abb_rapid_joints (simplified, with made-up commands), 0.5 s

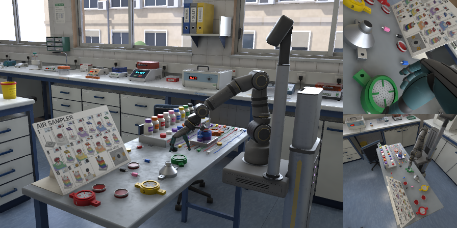R joints -41 -1 -2 126 3 18 -4, 367 271 64, 0 0 -100, 76 65 0, 68, tips 13 -11 103, 16 86 105, 3 53 97. Torso joints 438. Base. Camera -364 1581 606, 50 -83 -24, -86 -51 1
MoveAbsJ [-41.4,-1.1,-2.4,125.9,3.4,18.2,-4.5], v10, fine, tool0;
g_MoveTo 67.5;
Set_thumb [12.5,-10.6,103.1];
Set_index [16.2,86.1,105.1];
Set_middle [3.5,52.9,97.4];
Set_torso [437.9];
Set_base [0.0,0.0,0.0];

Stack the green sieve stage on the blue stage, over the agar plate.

MoveAbsJ [-41.4,-1.1,-2.4,125.9,3.4,18.3,-4.5], v10, fine, tool0;
g_MoveTo 80.6;
Set_thumb [12.7,-10.2,103.5];
Set_index [18.0,89.1,104.2];
Set_middle [3.0,89.6,105.1];
Set_base [0.0,0.1,0.0];
